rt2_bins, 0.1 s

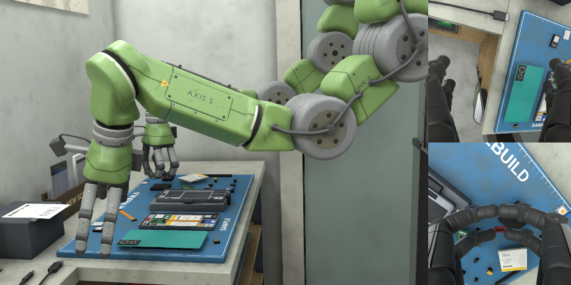R 557 -129 49, 4 2 -100, 70 -71 1, 0, tips 18 -8 130, 18 5 130, -18 13 131, -18 -13 131. L 515 282 99, 29 -20 -94, 18 -95 26, 126, tips 18 74 147, 18 -74 147, -18 -74 147, -18 74 147. Base. Camera 195 910 349, 19 -96 -19, -98 -19 -5

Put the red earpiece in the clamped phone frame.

0 124 142 127 125 126 98 255 128 128 128 128 128 128 128 128 128 128 128 128 128 128 128 128 128 128 0 128 128 128 128 128 128 128 128 128 128 128 128 128 128 128
